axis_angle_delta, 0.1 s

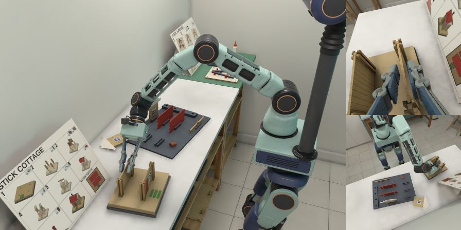R 556 353 113, -9 76 -64, 99 12 1, 18. Base. Camera -7 1289 1023, 31 -79 -53, -93 -36 0

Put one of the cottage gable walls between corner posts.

position: 0.1 -1.4 1.1; rotation: -0.82 0.55 0.16 0.1
base: 0.0 0.0 0.0
